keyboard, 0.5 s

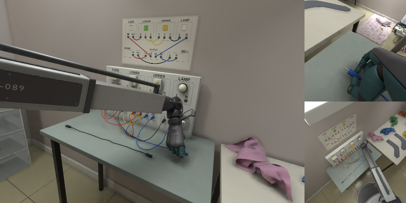R 171 394 521, 37 93 1, -29 12 -95, 0, tips 17 36 104, 19 59 104, 7 33 73, -8 29 66, -17 31 58. Base. Camera 1191, 2 29 96, 100 -8 0

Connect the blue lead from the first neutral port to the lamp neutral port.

> d24 r34 s5 k4 q20 l3 thumb 0 6 -3 index 0 -4 -2 middle 0 0 -1 ring -1 2 0 little -1 0 -3
